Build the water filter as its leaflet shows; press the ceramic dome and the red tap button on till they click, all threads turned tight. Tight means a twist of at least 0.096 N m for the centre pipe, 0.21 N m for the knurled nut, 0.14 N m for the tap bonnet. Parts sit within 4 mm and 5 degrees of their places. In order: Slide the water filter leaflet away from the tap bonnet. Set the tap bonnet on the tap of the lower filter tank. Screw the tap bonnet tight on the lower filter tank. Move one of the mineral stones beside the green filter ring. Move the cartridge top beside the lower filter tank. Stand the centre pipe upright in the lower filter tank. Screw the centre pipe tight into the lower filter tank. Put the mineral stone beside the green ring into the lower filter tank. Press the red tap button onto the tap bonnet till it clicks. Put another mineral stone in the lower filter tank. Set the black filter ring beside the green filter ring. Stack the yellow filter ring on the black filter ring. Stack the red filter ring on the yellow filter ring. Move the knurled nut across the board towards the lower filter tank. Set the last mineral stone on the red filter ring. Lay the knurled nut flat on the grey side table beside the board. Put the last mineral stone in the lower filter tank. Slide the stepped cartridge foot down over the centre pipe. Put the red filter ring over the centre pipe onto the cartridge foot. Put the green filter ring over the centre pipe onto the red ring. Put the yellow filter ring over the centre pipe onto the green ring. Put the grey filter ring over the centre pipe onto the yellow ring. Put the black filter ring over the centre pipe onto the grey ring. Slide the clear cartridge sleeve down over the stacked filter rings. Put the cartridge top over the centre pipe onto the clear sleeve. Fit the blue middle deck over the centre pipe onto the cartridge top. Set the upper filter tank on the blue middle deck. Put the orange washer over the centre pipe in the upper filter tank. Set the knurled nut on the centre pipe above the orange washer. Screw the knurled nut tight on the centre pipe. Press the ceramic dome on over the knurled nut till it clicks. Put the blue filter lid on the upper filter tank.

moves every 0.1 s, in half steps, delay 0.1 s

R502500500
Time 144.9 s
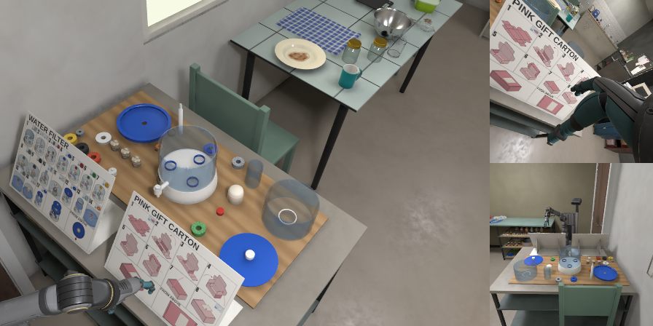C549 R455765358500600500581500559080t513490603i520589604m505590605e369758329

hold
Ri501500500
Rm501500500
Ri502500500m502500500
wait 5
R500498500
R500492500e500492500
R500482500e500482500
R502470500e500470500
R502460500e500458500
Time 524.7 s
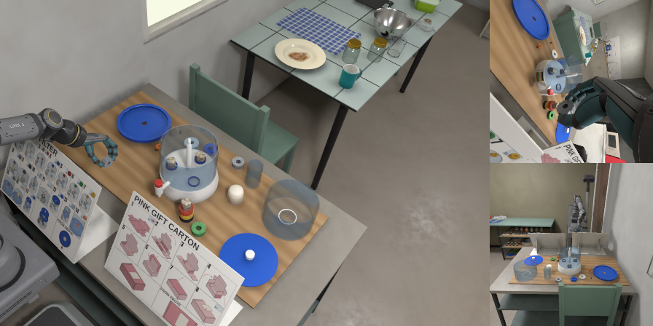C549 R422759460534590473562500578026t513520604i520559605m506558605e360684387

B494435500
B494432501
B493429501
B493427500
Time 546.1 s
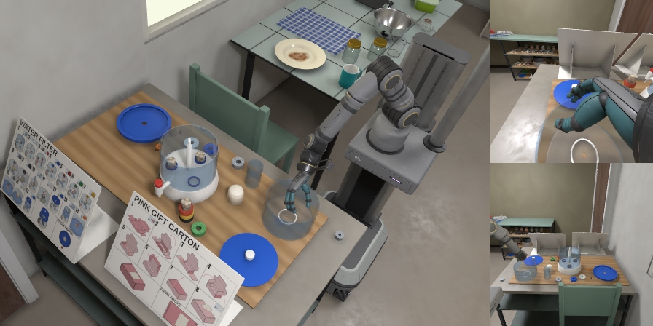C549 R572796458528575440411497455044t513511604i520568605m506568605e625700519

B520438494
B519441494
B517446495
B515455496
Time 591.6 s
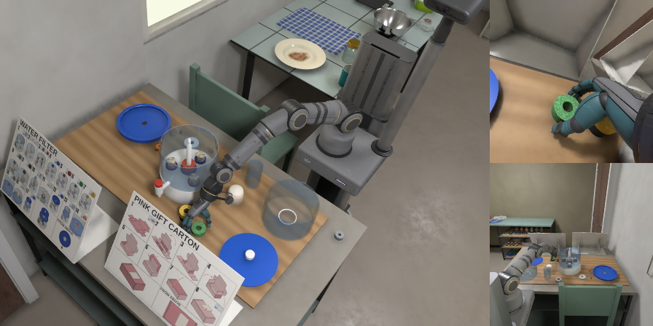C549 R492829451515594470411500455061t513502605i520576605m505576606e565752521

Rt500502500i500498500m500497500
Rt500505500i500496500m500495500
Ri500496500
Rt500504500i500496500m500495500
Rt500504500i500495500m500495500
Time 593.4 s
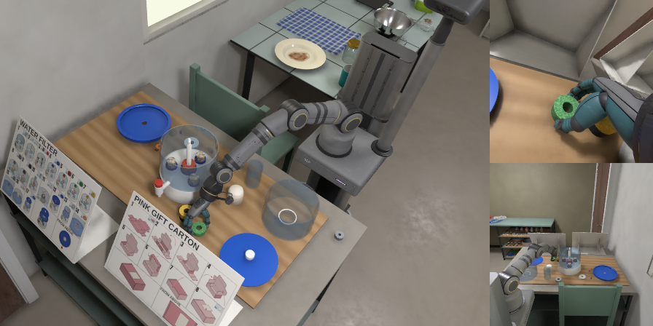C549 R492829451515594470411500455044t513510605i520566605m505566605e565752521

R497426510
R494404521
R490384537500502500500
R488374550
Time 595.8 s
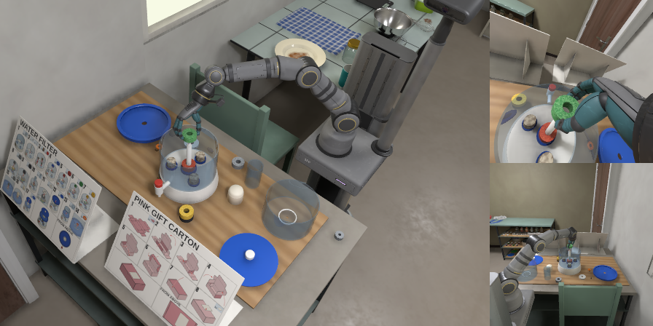C549 R478771508512594469407500463044t512510605i520566605m505567605e573727548

hold
hold
hold
R500498498t502512499m500493499
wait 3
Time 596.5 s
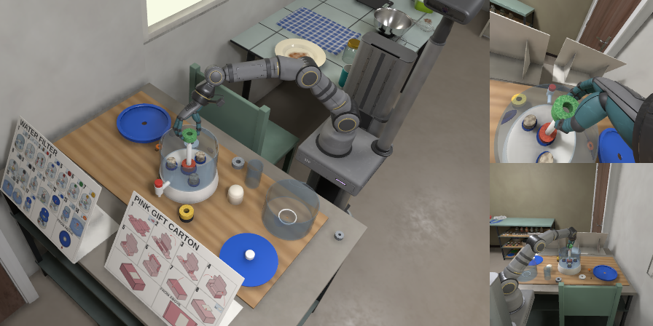C549 R478771507512594469407500463044t513510605i520566605m505566606e573727548

R500514500
R500530500
R498544500
R500548500
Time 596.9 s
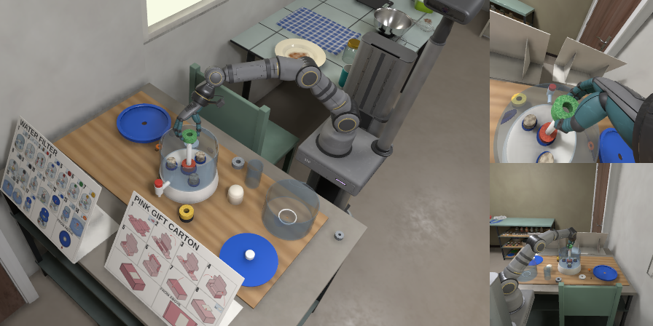C549 R478773507512594469407500463044t513510605i520566605m505566606e573727548

R500546500
R500546500
R500556500
R500570500
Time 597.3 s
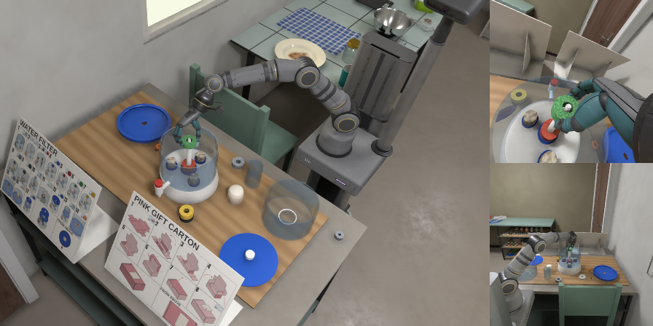C549 R478780507512594469407500463044t513510605i520566605m505566606e572728549

R500584500
R500590500
R500588500
R500576500
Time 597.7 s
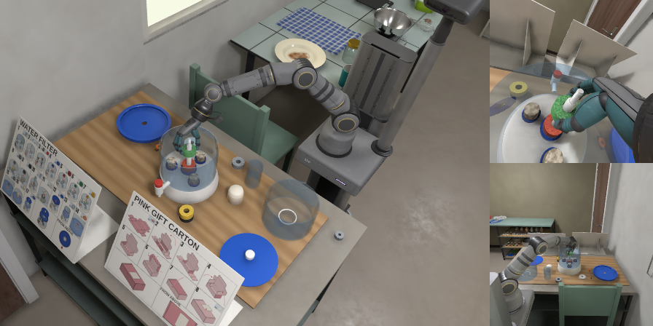C549 R478792508512594469407500463044t513510605i520566605m505566606e570730550

R502558500
R500538500
R500526500
R500520498
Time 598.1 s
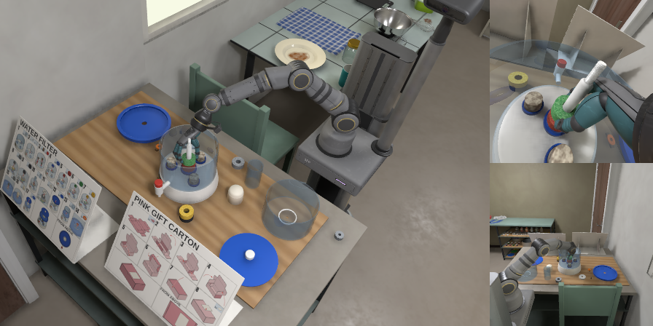C549 R478802508512594469407500463044t513510605i520566605m505566606e568733551

hold
hold
R500502500
hold
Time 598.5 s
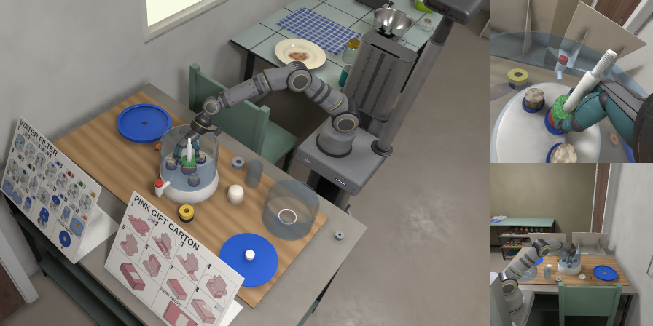C549 R478805507512594469407500463044t513510605i520566605m505566606e567734551

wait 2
R500500500500502500500t500509499i500496499m500495499
Rt500503500i500499500m500498500
Rt500499500i500501500m500501500
R500496498t500499500i500502500
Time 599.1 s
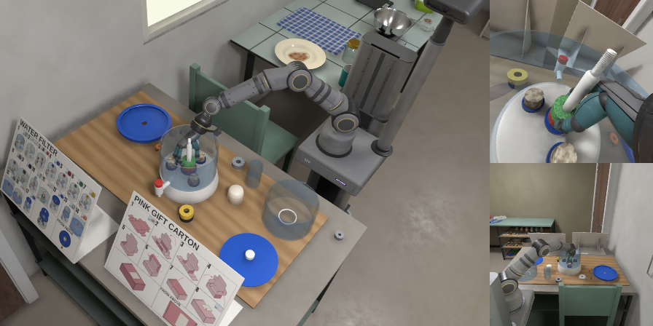C549 R478805508512594469407500464046t513508605i520567605m505567606e567734551

R500480498t500498500i500502500m500502500
R500458498500498500500t500498500i500503500m500503500
R500426500t500495500i500506500m500507500
R500400498t500495500i500508500m500508500
R501382490500504500500
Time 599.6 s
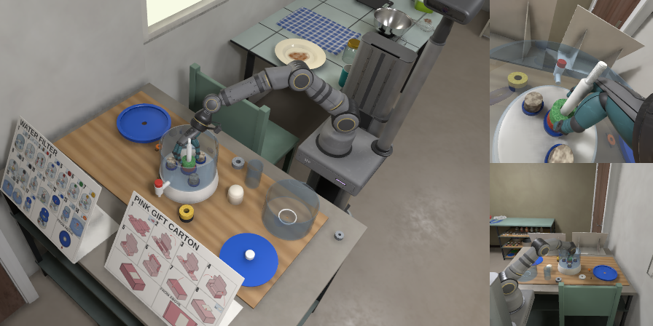C549 R478802507512594469407500463050t513506605i520569605m505570606e568733551

R503378475502512500500
R507404439502528500500
R509436402504546500500
R511462374504558500500
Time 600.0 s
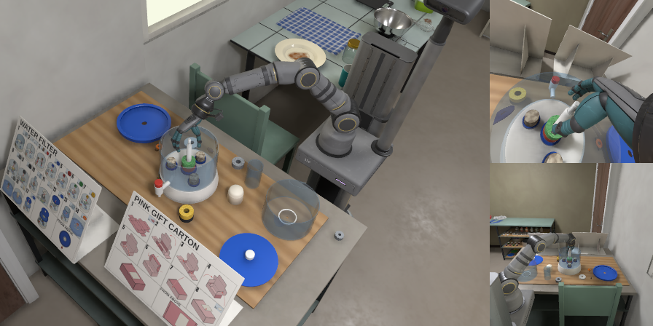C549 R478783504510595469405500468062t513502605i520576605m506577606e573727547

R512478362502566500500
R512500362502566502500
R511528370502562502500
R511566388502552502500
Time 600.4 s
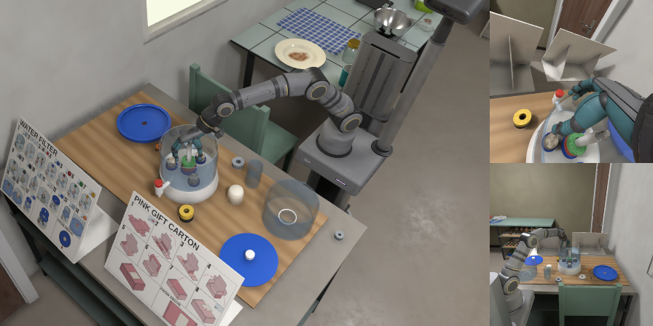C549 R479778485501595469400501500062t513502605i520576605m506577606e578726530

R509596408502542502500
R506618431500532502500
R504628449500524502500
R502624470500516502500
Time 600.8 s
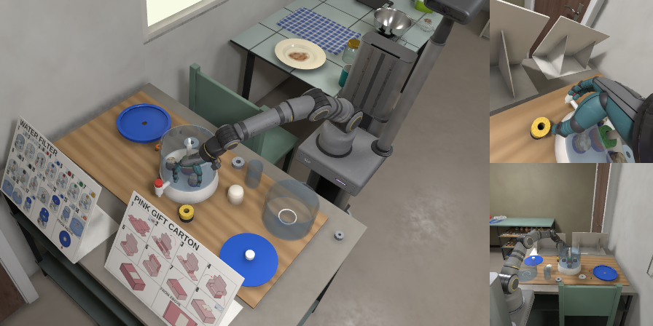C549 R480791469493595471403501525062t513502605i520576605m506577606e579736515

R502612484
R502590496
R500568498
R500542500
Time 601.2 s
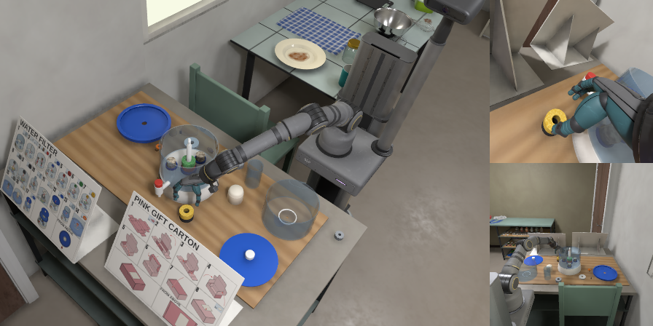C549 R481807465491595472405500531062t513502605i520576605m506577606e578744508

hold
hold
hold
hold
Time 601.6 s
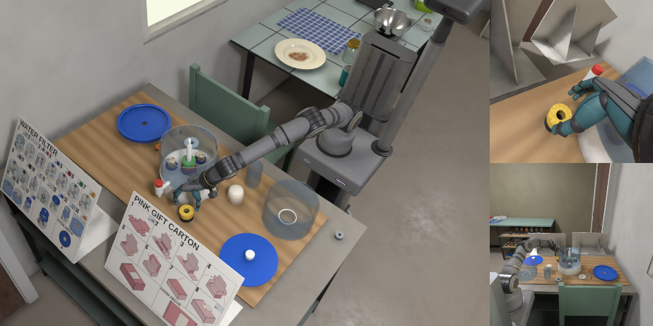C549 R481814465491595472405500531062t513502605i520576605m506577606e577747507

hold
hold
R498498502
hold
hold
R500500502
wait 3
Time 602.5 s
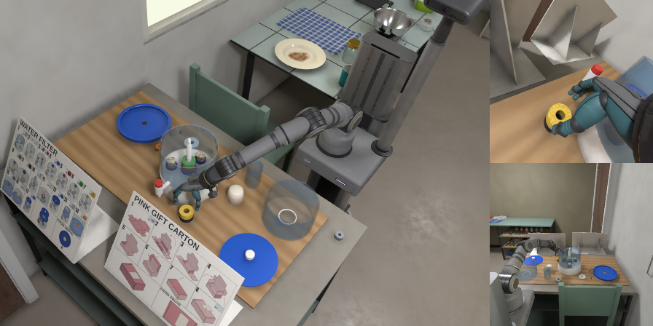C549 R481814465491595472405500531062t513502605i520576605m506577606e577747507

R500508500
R500520500
R500530500
R500536500
R500540500
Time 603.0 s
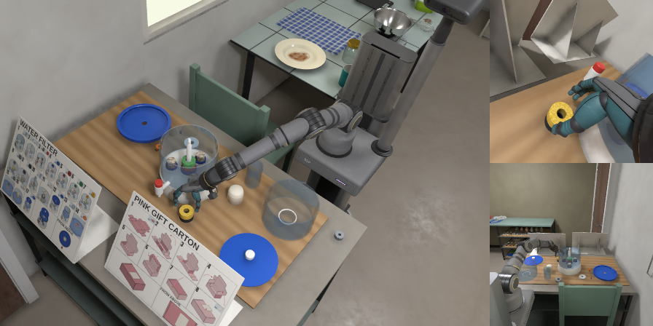C549 R481817465491595472405500531062t513502605i520576605m506577606e577748507

R500540500
R500530500
hold
hold
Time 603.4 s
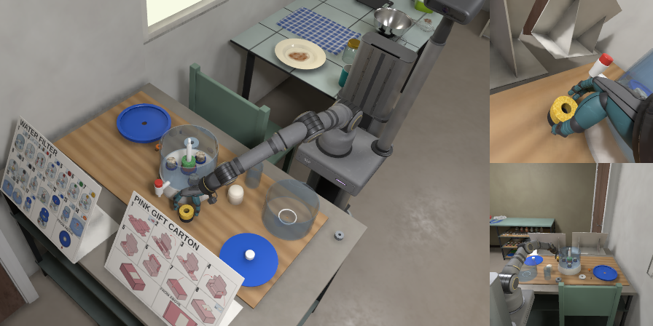C549 R481823465491595472405500531062t513502605i520576605m506577606e576751506

hold
hold
Rt500504500i500495500m500495500
hold
Rt500504500
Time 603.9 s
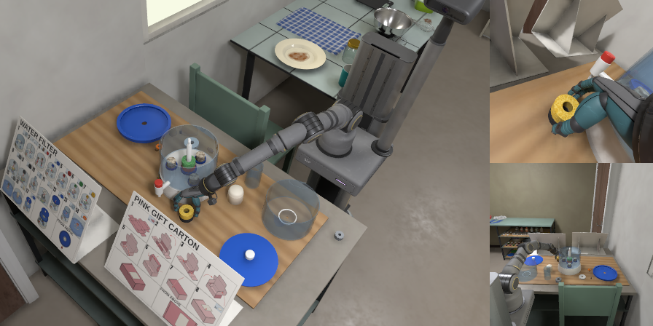C549 R481823465491595472405500531058t513504605i520574605m505574606e576751506

Rt500504500i500495500m500495500
Rt500504500i500495500m500495500
Rt500504500i500495500m500495500
Rt500504500i500495500m500494500
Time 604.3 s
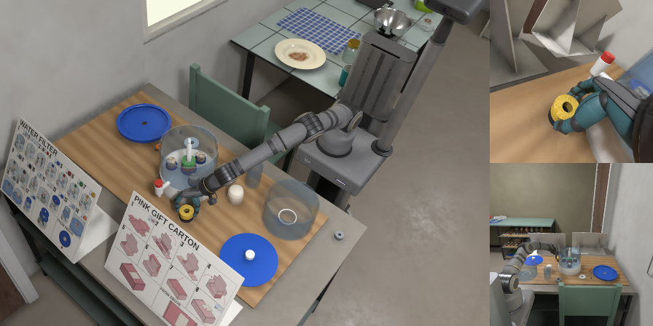C549 R481823465491595472405500531048t513508605i520568605m505569606e576751506

Rt500499500i500495500m500497500
Rt500503500i499499500m500498499
Rt500509500i499498500m500497499
Rt500514499i499497500m500496499
Rt500512499i500496499m500496499
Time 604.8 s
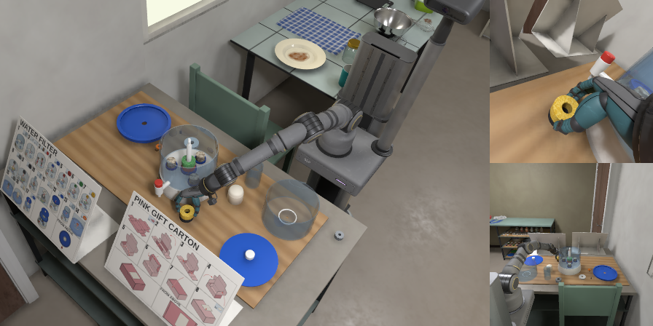C549 R481823465491595472405500531045t513508605i520566606m505566605e576751506

Rt501512499i500494499m500494499
hold
hold
R500480500
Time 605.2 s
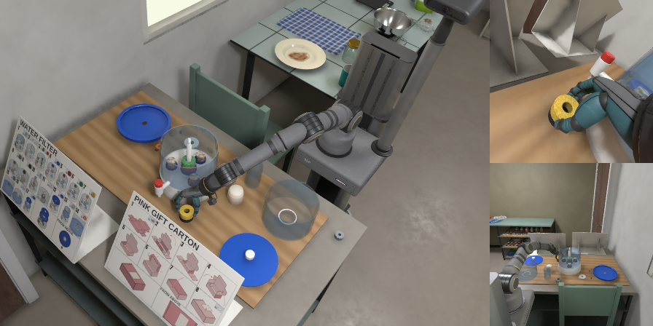C549 R481823465491595472405500531044t513510605i521566605m505566606e576751506

R500456500
R500422500
R500398502
R498374504
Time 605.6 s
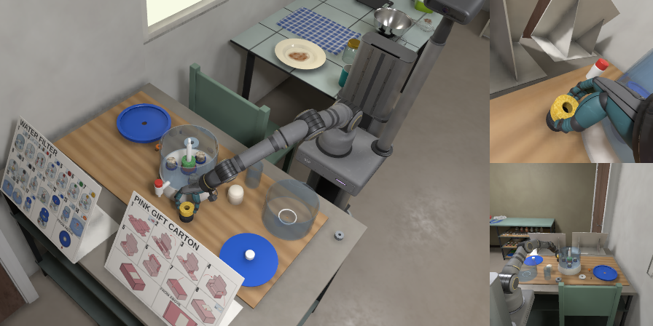C549 R481816465490595471405500531044t513510605i521566605m505566606e577749507

R499362508500502500500
R498354520500504500500
R498356532500506500500
R498362551500508498500
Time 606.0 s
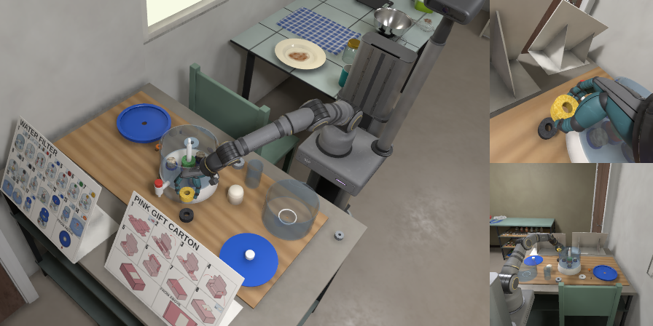C549 R480796467490595472405500532044t513510605i521566605m505566606e579740510

R496372567500512498500
R495396591500516498500
R494420616500520500500
R493440632500522500500
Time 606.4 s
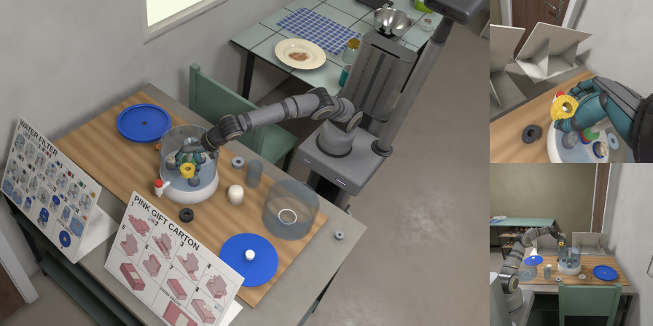C549 R480778475489595472407500537044t513510605i521566605m505566606e581732516

R494452638500524500500
R493464630500524500500
R495478613500520498500
R494498587502516498500
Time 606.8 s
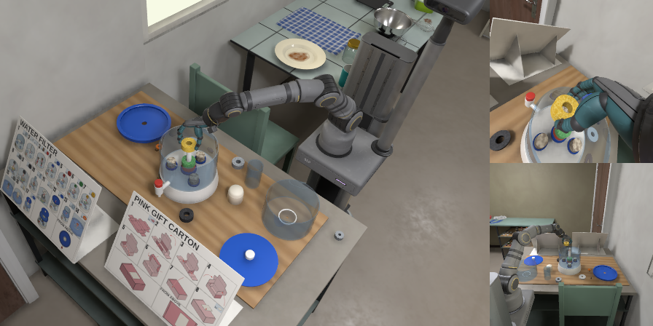C549 R479769498485595473413500550044t513510605i521566605m505566606e585724522

R497514559
R498518532502506500500
hold
hold
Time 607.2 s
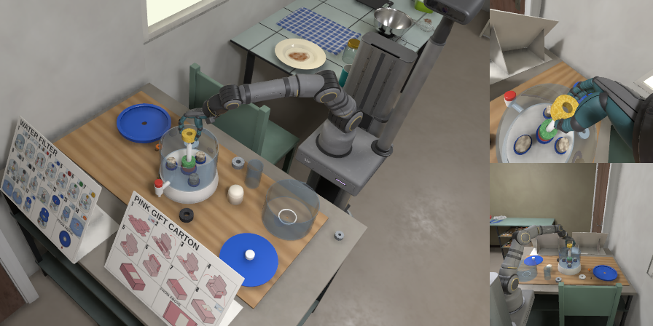C549 R478771507484595475416501554044t513510605i521566605m505566606e585722525

hold
hold
R500516502
R500532502502500498500
R500546502504500498500
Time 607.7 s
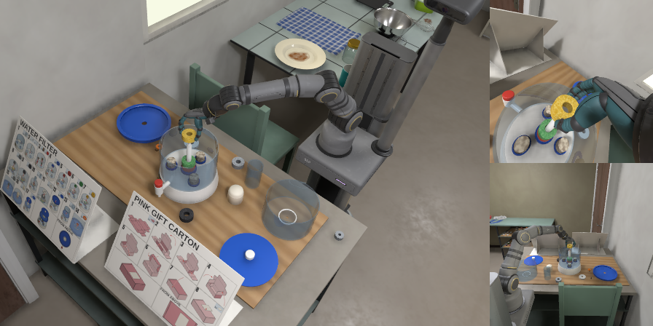C549 R479772508484595475416500555044t513510605i521566605m505566606e586722525

R500550500
R500546500
R500546500
R500548500
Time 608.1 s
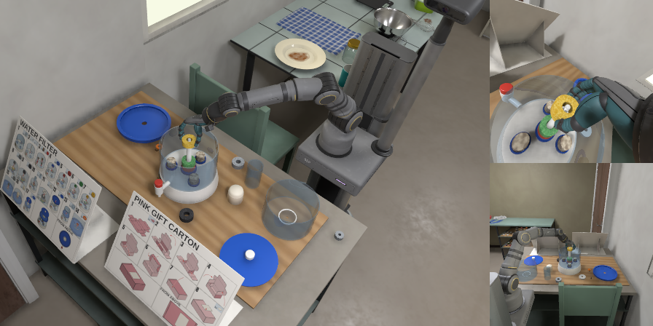C549 R479779508485596476416500555044t513510605i521566605m505566606e585723524

R500556500
R500564500
R500570500
R500566500
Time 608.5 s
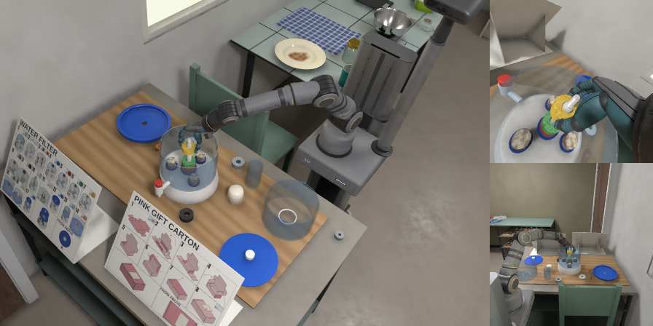C549 R479787508485596476416501555044t513510605i521566605m505566606e584725523

R500558500e487516495
R500544500
R500532502
R500522502
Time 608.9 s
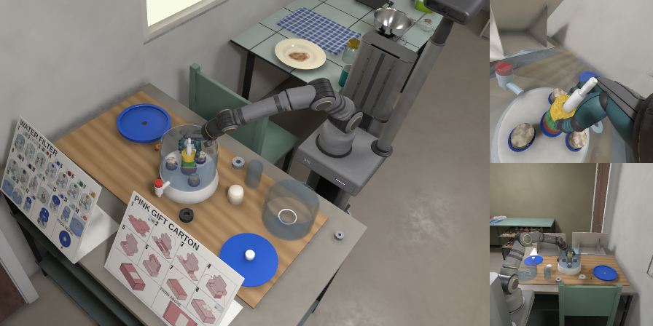C549 R479797508485596476416500555044t513510605i521566605m505566606e582727521

R500518502
R500512500
hold
hold
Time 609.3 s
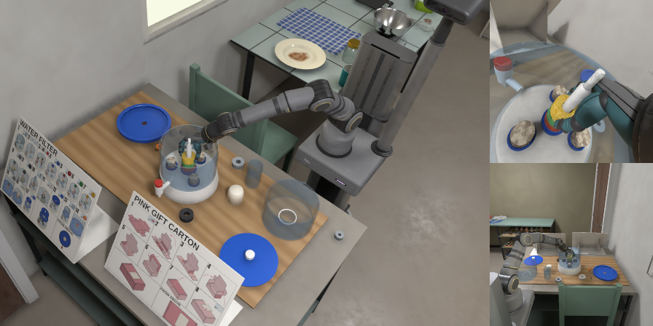C549 R479800508485596476416501555044t513510605i521566605m505566606e581728521

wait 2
R500502500500502500500t500509499i499496500m500496499
R500502500500504500500t500503500i500499500m500498500
Rt500499500i500501500m500501500
R500498500t500499500i500501500m500501500
R498482500500498500500t500498500i500502500m500502500
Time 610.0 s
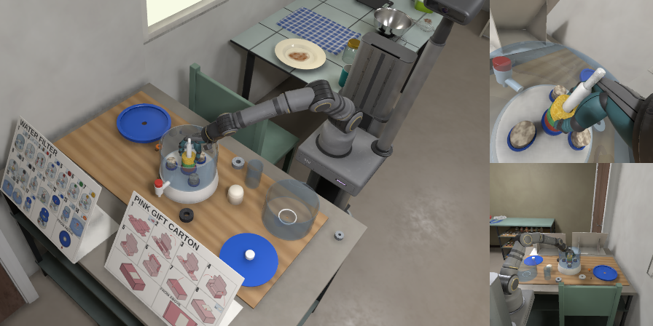C549 R479800508485596477417500556046t513508605i521567605m505567606e581729520

R498458500t500498500i500503500m500503500
R498426500t500495500i500507500m500507500
R502400500500496500500t500494500i500507500m500508500
R513382507500490500500t500496500i499505500
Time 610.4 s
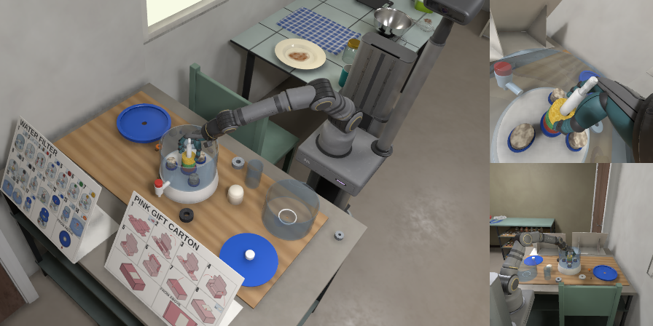C549 R478795508485596476417500555052t513506605i521571606m506571606e582727522

R528376515500480498500t500499500
R558400531500462498500
R586434544500444498500
R609474556500430500500
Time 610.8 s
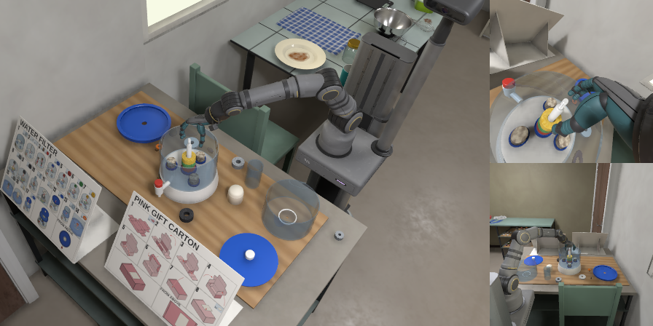C549 R482778510487596475412501548061t513502605i520576606m506576606e588720528

R620500558502422500500
R624518562502418500500
R622530560502420502500
R609552554500426502500
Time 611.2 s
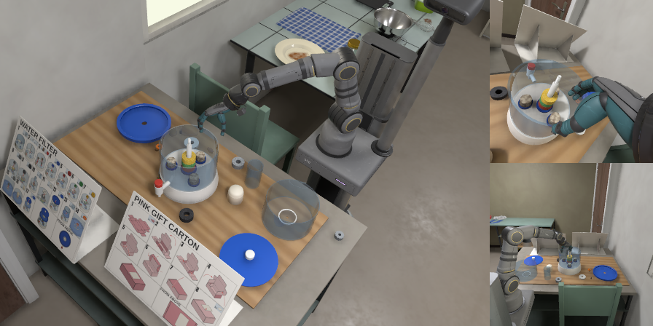C549 R497775517496596473401501516061t513502605i520576606m506577606e602710543

R592578544500438502500
R570604534500452500500
R551624526500464500500
R541634521500472500500
